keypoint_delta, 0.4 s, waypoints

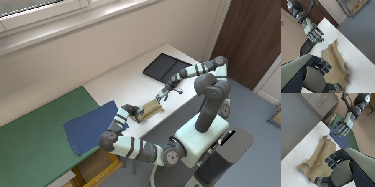R 156 1006 794, 0 100 0, -91 0 -42, 41, tips 13 13 105, 18 66 105, 3 66 105, -11 66 103. L -16 1005 657, 0 100 1, -60 0 -80, 40, tips 13 -12 105, 18 -66 106, 3 -65 106, -11 -66 102. Base. Camera 1875, -1 76 65, 100 1 0

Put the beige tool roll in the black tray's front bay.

R490497498507501497493501506t500499500i500501500m500502500r500502500 L490496491505501502495501498t500497500i500502500m500502500r500502500 B500500500
